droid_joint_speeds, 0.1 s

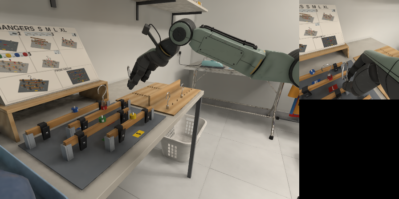R joints -16 5 106 -12 -67 67, 644 156 175, 30 46 -83, 79 -61 -5, 1, tips 20 41 149, 22 68 150, 8 54 76, -13 52 68. Torso joints 744. Base. Camera 219 607 346, 56 -75 -36, -80 -60 2

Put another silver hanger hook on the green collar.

[-0.23, 0.20, -0.35, 0.42, 0.32, -0.31, 1.00, 0.000, 0.000, 0.000, 0.000, 0.000, 0.000, 0.000, 0.000, 0.000, 0.000, 0.000, 0.000, 0.000, 0.000, 0.000, 0.00]
